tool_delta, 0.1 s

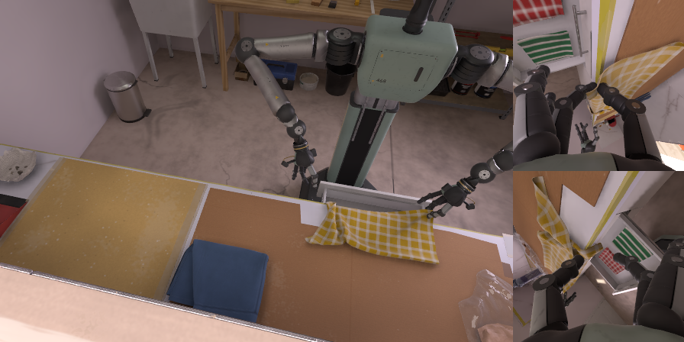R 227 1073 761, 29 79 -54, -35 61 71, 45, tips 0 -32 145, 23 101 131, 0 31 146, -23 101 131. L 688 1095 629, -58 77 -29, -19 -46 -87, 0, tips 0 7 145, 23 -77 145, 0 -9 148, -23 -77 146. Base. Camera 1979, 0 79 61, 100 -1 0

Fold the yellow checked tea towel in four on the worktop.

R498493500493500500499t500500500i500503497m500501500r500502498 Lt500488495i500500500m500521490r500500500 B500500500
